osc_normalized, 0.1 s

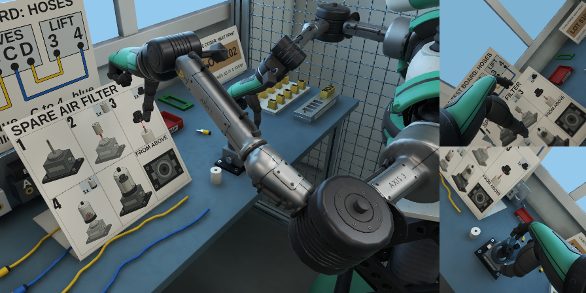R 470 53 122, 1 2 -100, 100 9 1, 70, tips 15 4 124, 24 89 126, 6 89 125, -10 40 66, -21 39 60. L 599 291 290, 42 -9 -90, -76 52 -40, 96, tips 15 12 123, 24 -105 124, 6 -106 125, -10 -40 67, -22 -39 60. Base. Camera 159 839 627, 35 -75 -56, -91 -42 -1

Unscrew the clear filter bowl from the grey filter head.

[0.002, 0.002, 0.000, 0.002, -0.001, -0.139, -0.20, 0.000, 0.035, 0.000, 0.000, -0.035, 0.000, 0.000, -0.035, 0.000, 0.000, 0.000, 0.000, 0.000, 0.000, 0.000, 0.000, 0.000, 0.000, 0.000, 0.000, 0.000, -1.00, 0.000, 0.000, 0.000, 0.000, 0.000, 0.000, 0.000, 0.000, 0.000, 0.000, 0.000, 0.000, 0.000, 0.000, 0.000, 0.000, 0.000, 0.000]
